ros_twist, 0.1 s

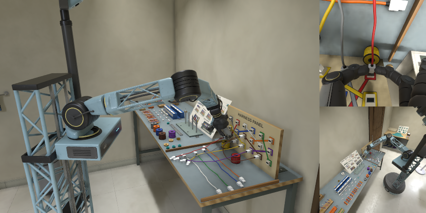R 797 441 71, 35 22 -91, -47 88 4, 11, tips 0 -20 157, 30 126 156, 0 14 160, -30 126 156. Base. Camera 555 -997 719, -12 95 -29, 99 11 -4

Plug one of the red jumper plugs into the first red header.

twist: {linear: {x: 0.015, y: 0.004, z: 0.000}, angular: {x: 0.00, y: 0.00, z: 0.00}}
gripper: {position: 0.000}
thumb: {thumb_x: 0.000, thumb_y: 0.000, thumb_z: 0.000}
index: {index_x: 0.000, index_y: 0.000, index_z: 0.000}
middle: {middle_x: 0.000, middle_y: 0.000, middle_z: 0.000}
ring: {ring_x: 0.000, ring_y: 0.000, ring_z: 0.000}
cmd_vel: {linear: {x: 0.000, y: 0.000}, angular: {z: 0.00}}
